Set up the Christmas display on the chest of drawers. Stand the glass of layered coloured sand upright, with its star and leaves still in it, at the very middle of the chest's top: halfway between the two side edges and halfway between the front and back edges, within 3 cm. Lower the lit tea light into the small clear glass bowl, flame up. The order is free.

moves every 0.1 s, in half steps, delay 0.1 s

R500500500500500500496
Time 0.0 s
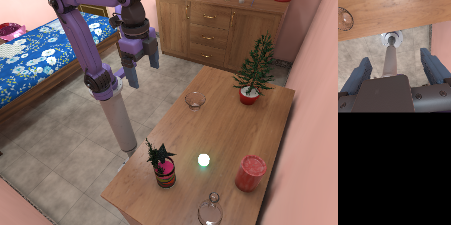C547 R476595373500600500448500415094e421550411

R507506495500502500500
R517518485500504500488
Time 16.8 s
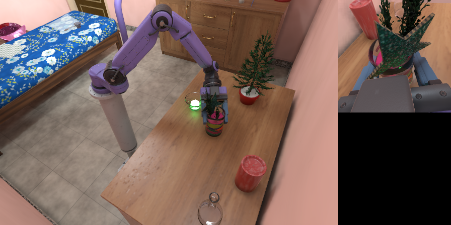C547 R532647367498539408400500503063e490572419

hold
hold
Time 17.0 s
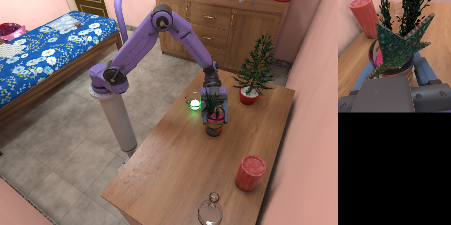C547 R532647367498539408400500503063e490572419

hold
hold
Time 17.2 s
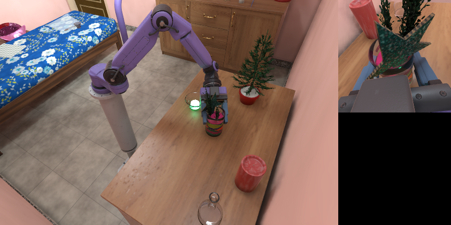C547 R532647367498539408400500503063e490572419

R500506500
R500512500
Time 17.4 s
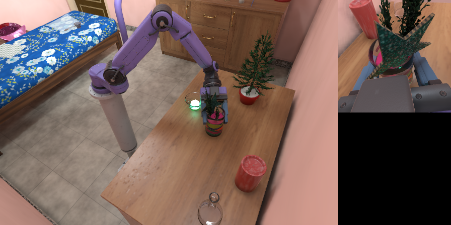C547 R532648367498539408400500503063e491573419

R500516500
R500514500
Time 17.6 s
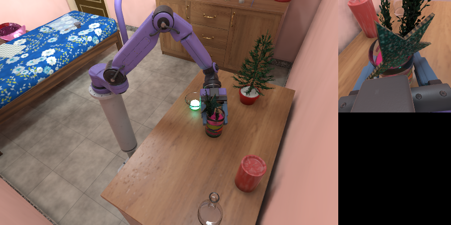C547 R532649367498539408400500503063e492574419

R500508500
hold
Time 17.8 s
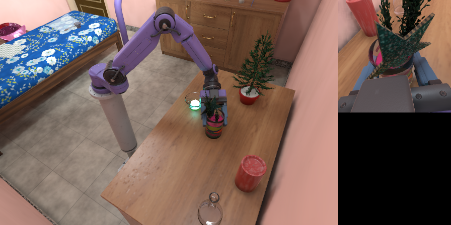C547 R532650367497539408400500503063e492574419

hold
hold
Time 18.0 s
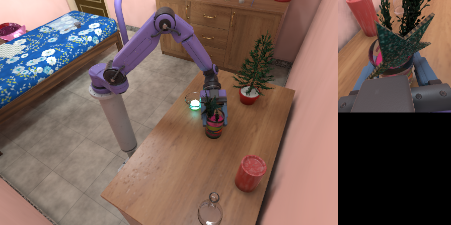C547 R532650367497539408400500503063e492574419

R500502500500500500530
hold
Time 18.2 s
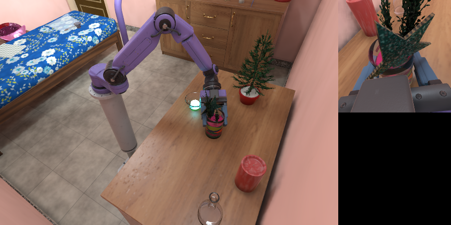C547 R532650367497539408400499503063e492575419

hold
hold
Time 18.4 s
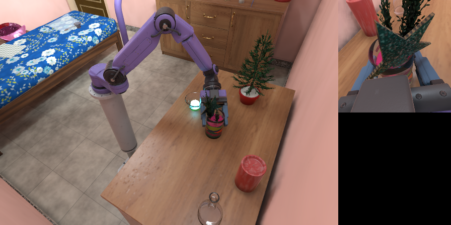C547 R532650367497539408400499503094e492575419

hold
hold
